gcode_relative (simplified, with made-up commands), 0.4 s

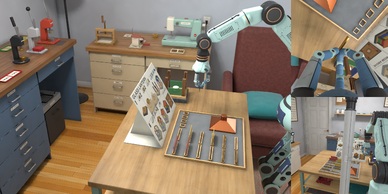R 553 65 1024, 0 0 -100, 100 -3 0, 1, tips 0 -10 147, 5 5 146, -6 5 145. Base. Camera 560 1626 1780, 17 -86 -48, -98 -19 0

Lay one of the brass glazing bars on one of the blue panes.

G91 G1 X54.8 Y-82.6 Z21.5 A-0.1 B0.0 C0.8 S0.0
